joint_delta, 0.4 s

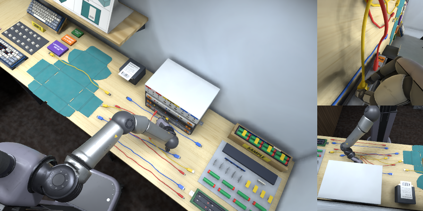R joints 86 11 -41 71 -50 80 -23, 548 -354 31, 75 -15 -65, 19 98 0, 1, tips 16 30 104, 14 50 105, 6 38 53, -9 36 47. Torso joints 833. Base. Camera 81 -431 1130, 44 12 -89, 36 -93 5

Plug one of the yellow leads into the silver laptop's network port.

R497501501496505497497499t502532483i507467480m500500500r500500500 B500500500
